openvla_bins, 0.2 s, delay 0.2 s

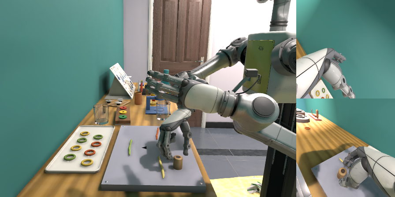R 96 178 712, 11 99 -2, -91 9 -41, 47, tips 13 19 134, 26 83 136, 7 83 135, -11 43 71. L 55 -55 591, -61 -37 70, 76 -2 65, 104, tips 9 10 133, 25 -112 135, 7 -113 135, -11 -113 131. Camera 417, 2 -97 -25

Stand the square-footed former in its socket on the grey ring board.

112 114 157 126 140 131 128 128 128 128 128 128 128 128 128 128 128 128 128 128 128 128 128 128 128 255 128 128 128 128 128 128 128 128 128 128 128 128
